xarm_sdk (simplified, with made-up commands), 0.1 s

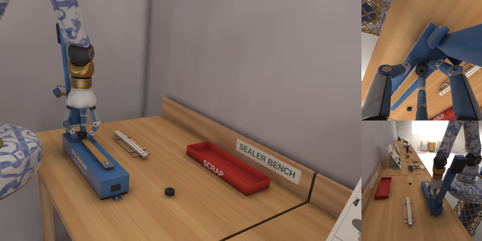R 372 115 90, 0 0 -100, 99 10 0, 33, tips 0 -25 147, 21 13 147, -22 13 146. Base. Camera 57 -813 490, 57 75 -33, 81 -57 9
arm.set_servo_cartesian([372.5, 115.1, 89.5, -179.8, -0.1, 95.7])
arm.set_gripper_position(200)
arm.move_thumb(0.0, -24.8, 146.8)
arm.move_index(21.0, 12.6, 146.5)
arm.move_middle(-21.5, 12.6, 146.3)
base.move(0.0, 0.0, 0.0)

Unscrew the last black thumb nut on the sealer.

arm.set_servo_cartesian([372.5, 115.3, 89.4, -179.6, 0.4, 96.5])
arm.set_gripper_position(149)
arm.move_thumb(0.0, -19.6, 146.8)
arm.move_index(17.4, 10.0, 146.5)
arm.move_middle(-17.5, 10.6, 146.3)
base.move(-0.2, 0.2, 0.0)
